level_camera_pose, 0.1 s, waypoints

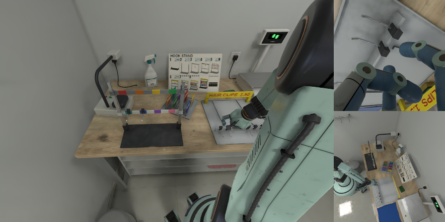R 335 521 414, -6 93 36, -5 -36 93, 34, tips 0 29 102, 19 11 147, -20 11 147. Base. Camera 626, 0 71 71, 100 0 0
R584630353494593536495464593034t500500500i500500500m500500500 B500500500

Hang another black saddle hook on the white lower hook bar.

R608635356497586551496448586034i501500501m500499500
